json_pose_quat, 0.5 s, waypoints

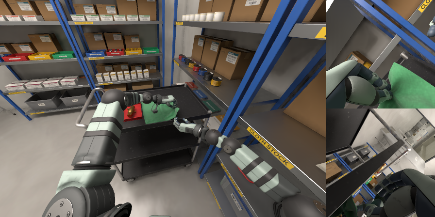R 561 194 905, 73 66 -14, -68 73 -10, 30, tips 13 18 104, 18 60 105, 3 60 105, -10 61 102. L 659 279 907, 41 -39 -82, -59 58 -57, 0, tips 12 -31 106, 18 -41 105, 7 -41 107, -11 -38 103. Head 32 39. Camera 128 47 1359, 66 41 -63, 52 -85 0
{"right": {"position": [0.561, 0.194, 0.905], "rotation": [0.622, -0.305, 0.691, 0.205], "gripper": 0.030, "thumb": [0.013, 0.018, 0.104], "index": [0.018, 0.060, 0.105], "middle": [0.003, 0.060, 0.105], "ring": [-0.010, 0.061, 0.102]}, "left": {"position": [0.659, 0.279, 0.907], "rotation": [0.117, -0.368, 0.881, -0.272], "gripper": 0.000, "thumb": [0.012, -0.031, 0.106], "index": [0.018, -0.041, 0.105], "middle": [0.007, -0.041, 0.107], "ring": [-0.011, -0.038, 0.103]}, "head": [0.551, 0.680]}

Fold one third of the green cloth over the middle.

{"right": {"rotation": [0.623, -0.305, 0.691, 0.205], "gripper": 0.029, "thumb": [0.013, 0.019, 0.104], "ring": [-0.010, 0.060, 0.102]}, "left": {"position": [0.653, 0.286, 0.919], "rotation": [0.158, -0.353, 0.842, -0.376], "thumb": [0.015, -0.056, 0.095], "index": [0.016, -0.030, 0.100], "middle": [0.004, -0.033, 0.102]}}
